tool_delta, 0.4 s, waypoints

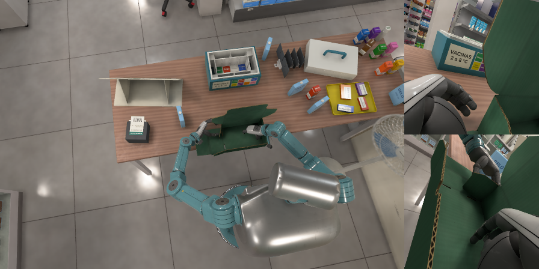R 289 1482 454, -2 100 1, -92 -2 39, 49, tips 15 0 124, 15 85 126, 6 44 69. L 90 1461 488, 90 44 6, 4 5 -100, 48, tips 15 -16 124, 21 -79 125, 4 -79 125. Base. Camera 2278, 0 96 30, 100 0 0

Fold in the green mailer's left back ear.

R500495520502500500496t500505501i500503500m500500502 L513505528496499501504t500503500i500500500m500501500 B500500500
